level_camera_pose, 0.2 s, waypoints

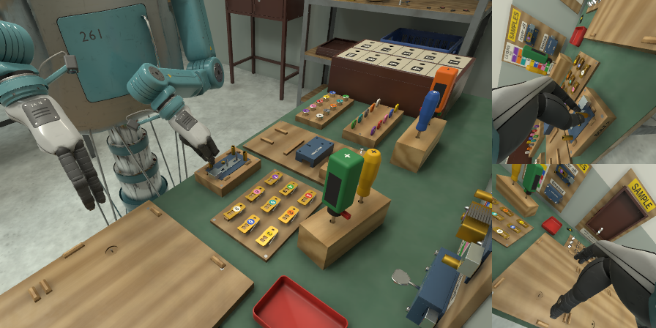R -275 312 372, 0 100 0, 67 0 -75, 96, tips 15 -12 123, 21 106 124, 4 106 125. L -107 448 602, 27 94 22, -74 5 67, 0, tips 15 -35 125, 16 -56 126, 6 -44 67. Base. Camera 1317, -2 61 79, 100 3 0
R431578343500600500567500425096t500500500i500500500m500500500 L473612400527594522426505567000t500500500i500500500m500500500 B500500500

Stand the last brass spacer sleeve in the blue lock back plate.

L473613400527594522426505567000t500495499i501505498
